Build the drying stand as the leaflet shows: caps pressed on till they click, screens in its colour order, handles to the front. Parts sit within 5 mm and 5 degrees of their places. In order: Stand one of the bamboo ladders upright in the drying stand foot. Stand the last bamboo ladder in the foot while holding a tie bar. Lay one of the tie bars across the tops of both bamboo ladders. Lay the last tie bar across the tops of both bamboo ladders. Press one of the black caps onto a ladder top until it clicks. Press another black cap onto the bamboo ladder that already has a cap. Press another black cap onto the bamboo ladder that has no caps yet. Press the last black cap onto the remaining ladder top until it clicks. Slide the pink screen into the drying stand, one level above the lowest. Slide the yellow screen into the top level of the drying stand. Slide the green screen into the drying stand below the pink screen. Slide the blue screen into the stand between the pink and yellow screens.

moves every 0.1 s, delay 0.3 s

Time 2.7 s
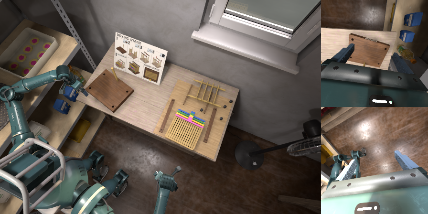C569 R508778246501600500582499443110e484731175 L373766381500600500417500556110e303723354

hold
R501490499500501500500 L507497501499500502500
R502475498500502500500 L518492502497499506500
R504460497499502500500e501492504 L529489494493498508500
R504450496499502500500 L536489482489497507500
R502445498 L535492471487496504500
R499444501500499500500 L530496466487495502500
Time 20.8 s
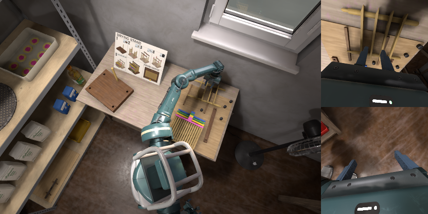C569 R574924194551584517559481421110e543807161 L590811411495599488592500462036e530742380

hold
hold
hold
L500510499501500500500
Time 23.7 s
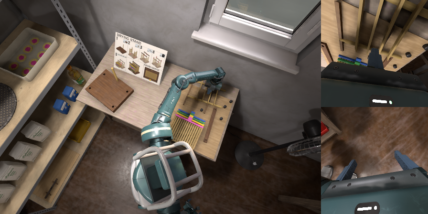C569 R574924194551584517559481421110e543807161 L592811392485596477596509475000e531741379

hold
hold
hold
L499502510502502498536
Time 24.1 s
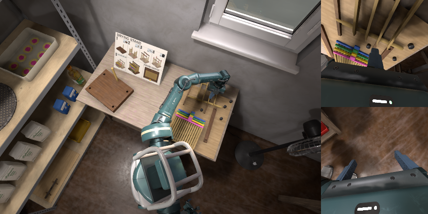C569 R574924194551584517559481421110e543807161 L592809387481594472597512478000e533739378

L498504520504504495500
L497505529506506493500
L497506534507508491500
L497509536507508491500
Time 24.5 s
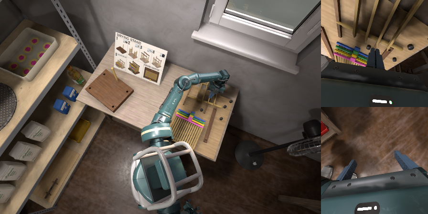C569 R574924194551584517559481421110e543807161 L592810391484595475596510475010e532740379

L496512533506506493500
L497514525504504495500
L498513516502502497500
L498509508
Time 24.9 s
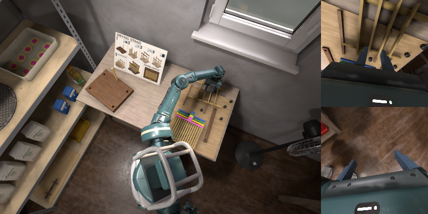C569 R574924194551584517559481421110e543807161 L591813405493599485594502466036e529741380

L499505504
hold
hold
hold
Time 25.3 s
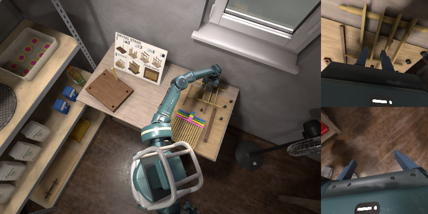C569 R574924194551584517559481421110e543807161 L590817409495599487593500464036e529743380

L501510499501500500500
L501520499
L500526498500499499500
L500525498
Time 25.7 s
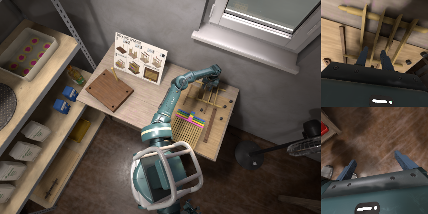C569 R574924194551584517559481421110e543807161 L590818409495599488593500464036e529744380

L499523498
L499519498
L499511499
hold
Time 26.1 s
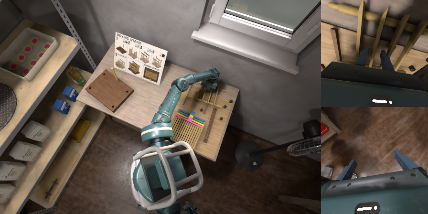C569 R574924194551584517559481421110e543807161 L590829408496599487594499465036e531749379

hold
L500500500501500500464
hold
L500500500500500500500
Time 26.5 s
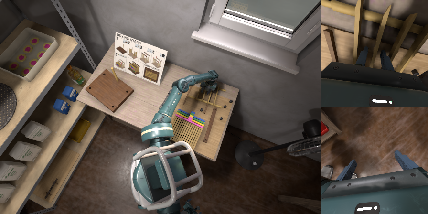C569 R574924194551584517559481421110e543807161 L590832408496599487594499465036e531750379

hold
hold
hold
hold
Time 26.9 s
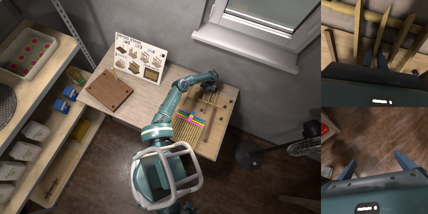C569 R574924194551584517559481421110e543807161 L590832408496599488594499465008e531750379

hold
L500484499
L501467496499499501500
L503456484497497504500
L504457470494494507500e501479499
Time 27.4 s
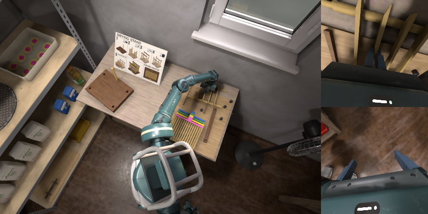C569 R574924194551584517559481421110e543807161 L590830408496599488594500465008e531749380

L506464457492492510500
L507472449490490512500
L508478444489489513500
L508479445489489513500
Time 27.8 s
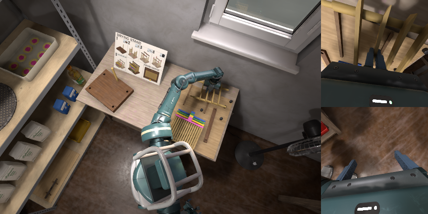C569 R574924194551584517559481421110e543807161 L591813397489597481596505472008e530741380

L508479445489490513500
L509478444489489513500
L509479445489489513500
L509478445489489513500e515497489
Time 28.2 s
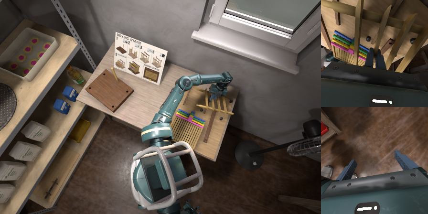C569 R574924194551584517559481421110e543807161 L594805377477591465597518484008e535739377

L509478445489489513500e513496489
L509478445490489512500e514496490
L509478445490489512500
L510478446489489513500
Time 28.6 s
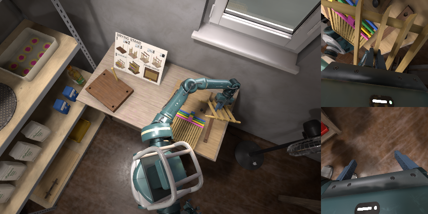C569 R574924194551584517559481421110e543807161 L598795351467577446593537496008e543738372

L510479448489489512500
L509480452490490511500
L507483461492492509500
L505488472495494507500
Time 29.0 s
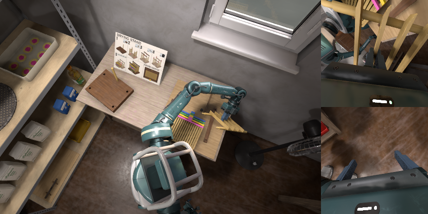C569 R574924194551584517559481421110e543807161 L602786329464562430585553503008e548738368

L504493485
L501497494499499501500
hold
hold
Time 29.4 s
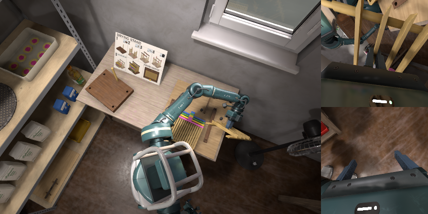C569 R574924194551584517559481421110e543807161 L605781316465552422578562506008e550738366

L500500501
hold
L500500501
hold
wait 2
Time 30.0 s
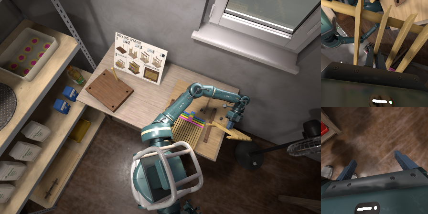C569 R574924194551584517559481421110e543807161 L605781316465552422578562506008e550738366

B500501502
B499503509
L500500501 B497505519
L500500501 B495508530
B493511539
B492514548
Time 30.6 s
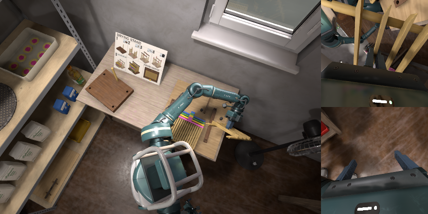C569 R575925196551584518560481422110e545807163 L603781318466552422578562507008e547738368

B490516557
B489518564
B488520570
B487521576
